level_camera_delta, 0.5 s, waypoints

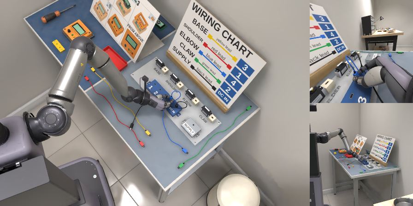R 96 1232 591, 67 54 51, 63 -3 -78, 2, tips 14 29 105, 13 51 106, 5 37 55, -8 35 49. Base. Camera 1286, 2 91 42, 100 -2 0

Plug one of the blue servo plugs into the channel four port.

R500508498497501498498t500508498i501491497m500500500r500500500
